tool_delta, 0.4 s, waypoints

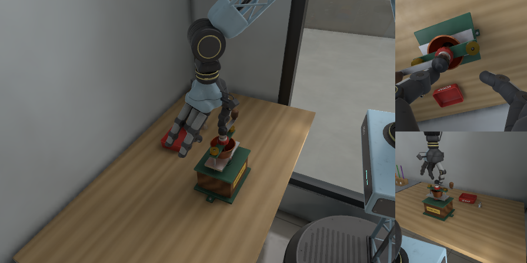R 4 541 660, 0 100 0, -76 0 -65, 68, tips 0 -49 170, 30 124 157, 0 42 171, -30 125 157. Camera 767, -4 63 77, 100 6 0

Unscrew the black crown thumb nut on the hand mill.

R497498490500499499494t500505499i500500501m500500500r500500500
